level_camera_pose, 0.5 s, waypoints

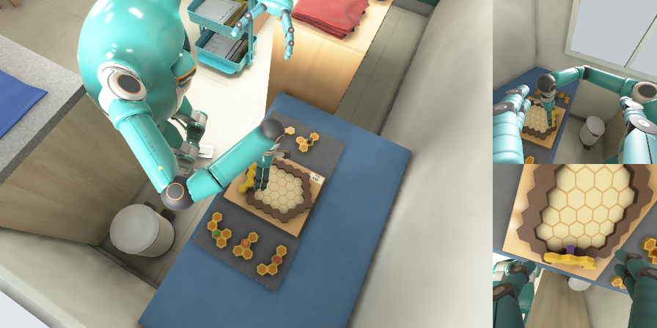R 40 908 339, -12 99 -12, 3 -12 -99, 115, tips 0 -67 145, 12 65 146, -12 66 146. L 41 557 566, -34 29 -89, -94 -19 29, 126, tips 0 75 145, 12 -74 147, -12 -74 147. Base. Camera 1017, 0 93 37, 100 0 0
R510727335488599488503488401115t500500500i500500500m500500500 L510639391466529411406481529126t500500500i500500500m500500500 B500500500

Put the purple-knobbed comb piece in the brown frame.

R509728336464593494497492400116 L510639392
